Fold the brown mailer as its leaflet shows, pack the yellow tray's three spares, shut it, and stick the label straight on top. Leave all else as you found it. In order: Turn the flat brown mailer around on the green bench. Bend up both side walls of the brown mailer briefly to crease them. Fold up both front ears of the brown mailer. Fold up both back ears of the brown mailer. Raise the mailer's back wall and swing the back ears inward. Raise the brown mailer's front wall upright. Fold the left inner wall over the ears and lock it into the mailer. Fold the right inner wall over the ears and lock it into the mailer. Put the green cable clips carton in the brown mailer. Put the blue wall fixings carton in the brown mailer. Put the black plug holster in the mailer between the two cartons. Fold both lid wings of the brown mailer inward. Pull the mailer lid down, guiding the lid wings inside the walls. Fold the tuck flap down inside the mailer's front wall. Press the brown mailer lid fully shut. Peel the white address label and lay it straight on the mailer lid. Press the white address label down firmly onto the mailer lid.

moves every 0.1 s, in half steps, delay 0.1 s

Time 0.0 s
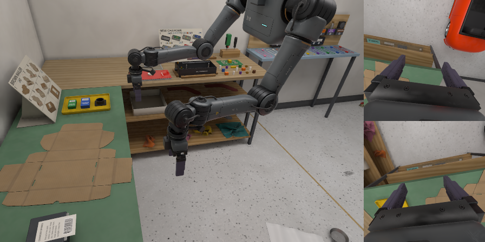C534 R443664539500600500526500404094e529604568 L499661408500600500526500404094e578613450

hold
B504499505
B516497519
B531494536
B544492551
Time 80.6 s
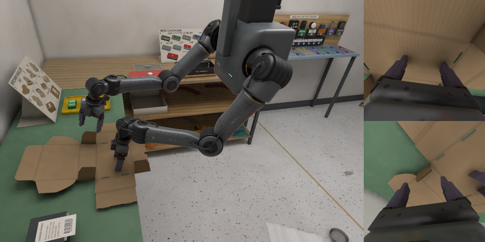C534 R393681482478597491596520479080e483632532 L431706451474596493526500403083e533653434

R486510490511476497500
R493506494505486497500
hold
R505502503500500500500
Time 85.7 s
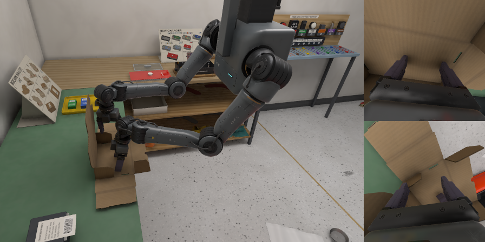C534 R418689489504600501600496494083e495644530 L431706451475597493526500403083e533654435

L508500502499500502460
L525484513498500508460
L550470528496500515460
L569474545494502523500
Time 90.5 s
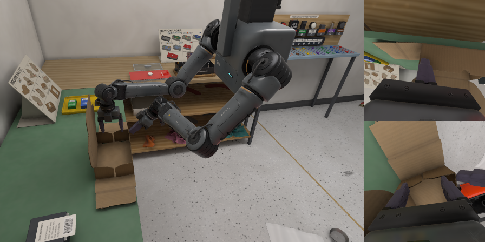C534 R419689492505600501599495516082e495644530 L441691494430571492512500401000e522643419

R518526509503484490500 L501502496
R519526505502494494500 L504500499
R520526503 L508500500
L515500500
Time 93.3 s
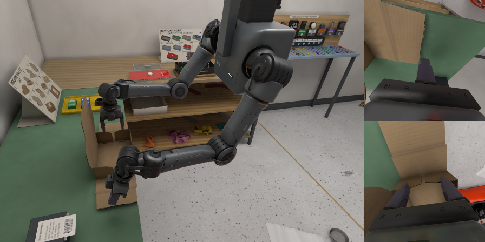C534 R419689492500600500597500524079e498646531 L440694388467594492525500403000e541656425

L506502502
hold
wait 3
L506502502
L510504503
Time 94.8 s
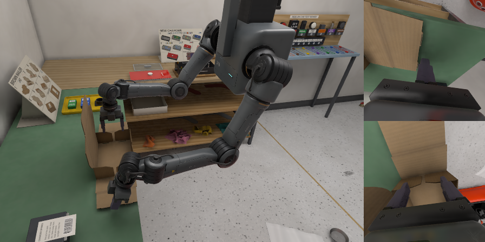C534 R419689492500600500597500524079e498646531 L442703389467594492526500403000e545658423

L505522505
L502510509
L503504511
L504500509
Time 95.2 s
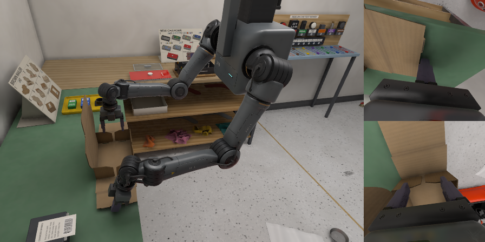C534 R419689492500600500597500524079e498646531 L442706391467594491526500403000e545658423

L504498507
L503486503
L503474505
L502462507
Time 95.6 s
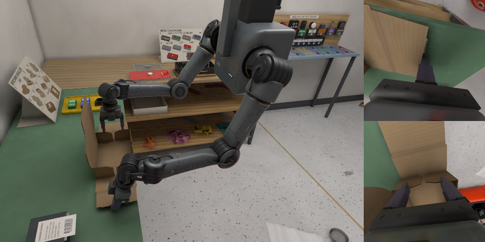C534 R419689492500600500597500524079e498646531 L442703392467594491526500403000e545658424

L503454511
L498446522
L495442534
L492444545
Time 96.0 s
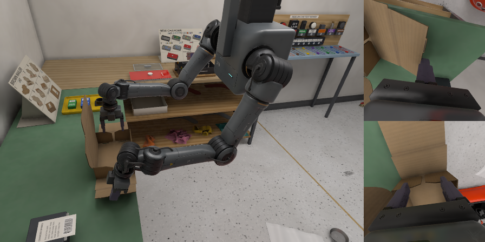C534 R419689492500600500597500524079e498646531 L441691396467594491526500403000e542657428

L489450555500500500500
L487460565
L485468571
L485476573
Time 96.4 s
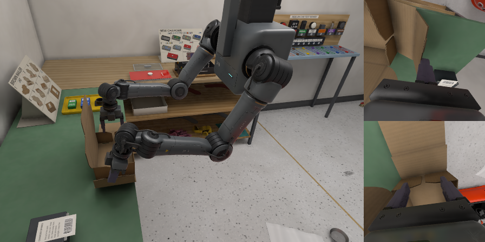C534 R419689492500600500597500524079e498646531 L437680408467594491526500403000e539656431

L485484573
L485492571
L486498567500500500540
L488502559500500500540
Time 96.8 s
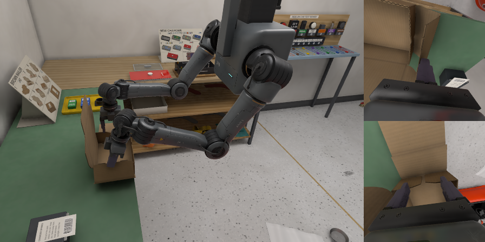C534 R419689492500600500597500524079e498646531 L433678424467594491526499403000e536655433

L491504547502500501540
L495506534502500501540
L499508520500500500540
L501508511500500500540
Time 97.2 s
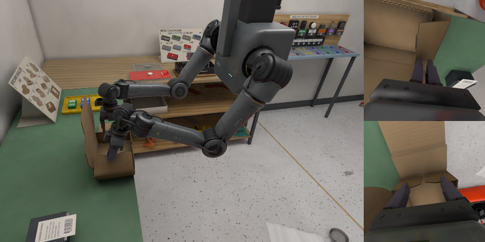C534 R419689492500600500597500524079e498646531 L431678431467594491526500403027e535655434

L503510503500500500540
L504510501500500500540
L504510501500500500538
L504510501
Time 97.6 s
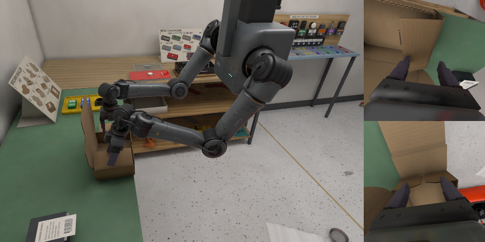C534 R419689492500600500597500524079e498646531 L431679432467594491526500403085e535655433

L504514501
L504524499499500502500
L502536499498500506500
L501550496495500509500
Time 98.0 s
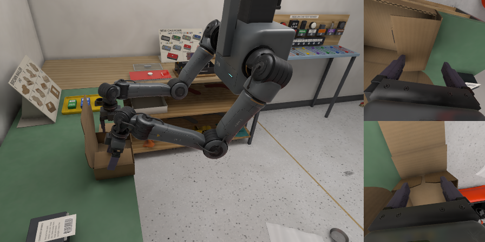C534 R419689492500600500597500524079e498646531 L431684432465593491526500403094e537656432

L501558496495500509500
L503560497494500509500
L502562499492500508500
L502558499490500506500
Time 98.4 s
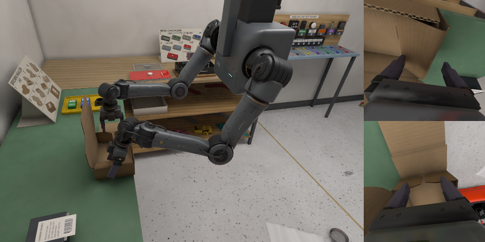C534 R419689492500600500597500524079e498646531 L430696431458590487526498403094e542657424

L502542499492500506500
L502524499495500503500
hold
hold
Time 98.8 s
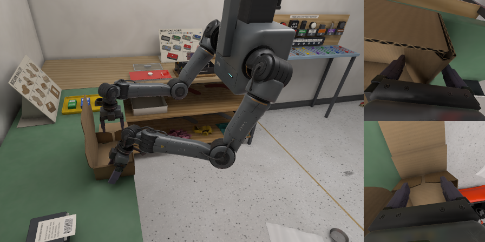C534 R419689492500600500597500524079e498646531 L429702431456588484526495404094e542656420

hold
L506502500500500500460
L506502500500500500460
L506502500500500500460
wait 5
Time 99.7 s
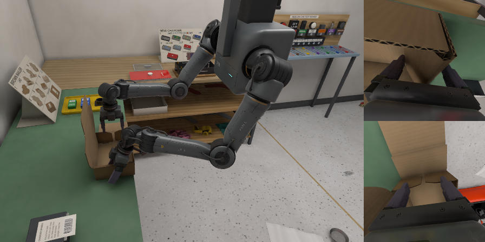C534 R419689492500600500597500524079e498646531 L429702431456588484526495404094e542656420

hold
L505502497498500499460
R512524501 L505500495498500499460
L505500497500500500460
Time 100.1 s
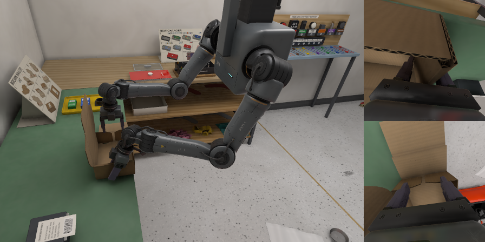C534 R419689493500600500597500524079e498646531 L429702431456588483526494404039e542656420

L506502500501500498461
hold
hold
L506504502496498499500
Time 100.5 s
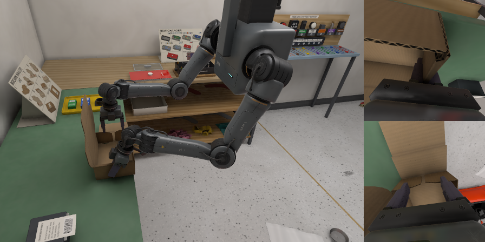C534 R419689492500600500597500524080e498646531 L429701431455588485525497403013e543656421

hold
hold
L504512501496498499506
L504522501
L506526502
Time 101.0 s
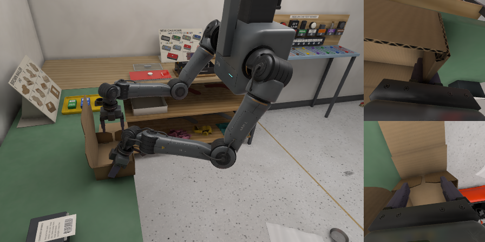C534 R419689492500600500597500524080e498646531 L429702431455588486525497403013e543657421

R511524505 L510536503
L512540503494498498506
L511540505
L511538505496500499500
